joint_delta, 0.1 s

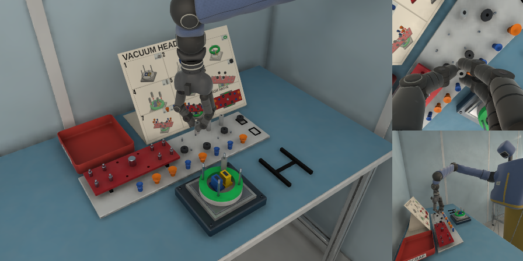R joints 111 21 -123 88 -69 21 -68, 852 -119 115, -3 -3 -100, -73 -68 5, 0, tips 0 -11 176, 15 9 177, -15 14 178. Torso joints 661. Base. Camera 101 261 755, 70 -35 -63, -45 -89 0

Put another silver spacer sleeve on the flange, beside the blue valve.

R517512528570480496563499t500505498i500498499m500492497 B500500500
